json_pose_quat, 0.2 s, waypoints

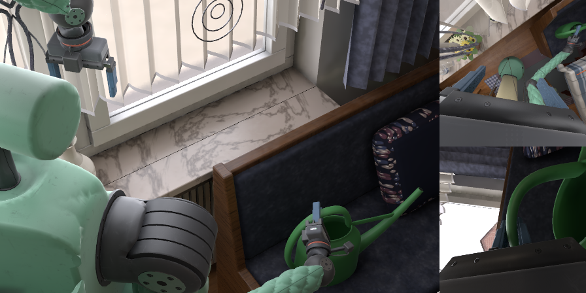R 782 -455 289, 99 12 8, 11 -31 -94, 19. L 484 58 930, 4 3 -100, -1 -100 -3, 110. Camera -540 -451 1851, 69 15 -71, 20 -98 -2
{"right": {"position": [0.782, -0.455, 0.289], "rotation": [0.461, -0.574, 0.360, -0.572], "gripper": 0.019}, "left": {"position": [0.484, 0.058, 0.930], "rotation": [0.015, -1.000, 0.003, -0.022], "gripper": 0.110}}

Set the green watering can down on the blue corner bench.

{"right": {"position": [0.782, -0.456, 0.290], "rotation": [0.459, -0.575, 0.355, -0.577], "gripper": 0.000}}
